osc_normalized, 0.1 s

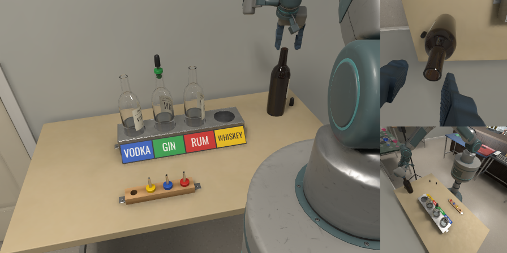R 743 -232 291, 35 -12 -93, 37 93 2, 50. Base. Camera -203 285 717, 79 -14 -60, -21 -98 -5

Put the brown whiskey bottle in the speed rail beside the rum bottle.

[0.000, 0.001, -0.071, 0.000, 0.000, 0.000, -0.11, 0.000, 0.000, 0.000]
